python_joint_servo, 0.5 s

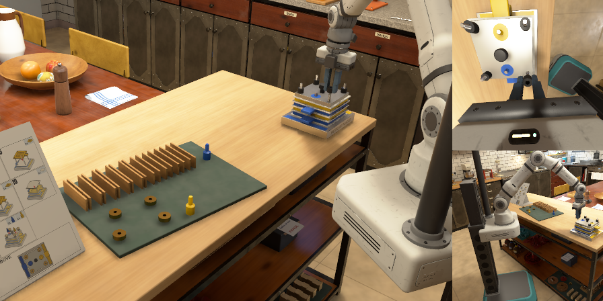R joints 8 39 94 0 47 48, 635 -84 156, 0 1 -100, -84 -54 -1, 18. Torso joints 550. Base. Camera -692 854 775, 80 -36 -48, -38 -92 5
arm.servo_j([0.148, 0.689, 1.632, 0.008, 0.817, 0.845])
arm.gripper.move(0.018)
torso.move(0.550)
base.move(0.000, 0.000, 0.000)

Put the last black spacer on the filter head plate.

arm.servo_j([0.149, 0.709, 1.638, 0.008, 0.791, 0.844])
arm.gripper.move(0.000)
